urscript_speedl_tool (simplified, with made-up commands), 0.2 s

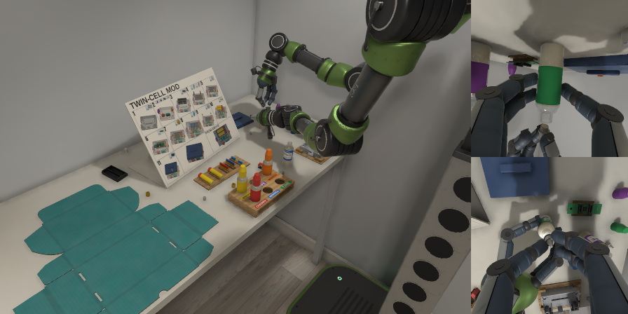R 140 602 1278, 2 99 11, 69 -9 72, 6, tips 0 -10 145, 12 10 148, -12 16 146. L 135 668 1279, -9 44 89, -99 1 -11, 25, tips 0 21 145, 12 -21 146, -12 -20 146. Base. Camera 1545, 2 57 82, 100 -3 0

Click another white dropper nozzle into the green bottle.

right: speedl(in_tool([0.000, 0.000, 0.011, -0.03, 0.02, 0.00]), a=5)
right: rq_move(255)
right: set_thumb([0.000, 0.000, 0.000])
right: set_index([0.000, 0.000, 0.000])
right: set_middle([0.000, 0.000, 0.000])
left: speedl(in_tool([0.000, 0.000, 0.000, 0.00, 0.00, 0.00]), a=5)
left: rq_move(235)
left: set_thumb([0.000, 0.000, 0.000])
left: set_index([0.000, 0.000, 0.000])
left: set_middle([0.000, 0.000, 0.000])
set_base([0.000, 0.000, 0.00])
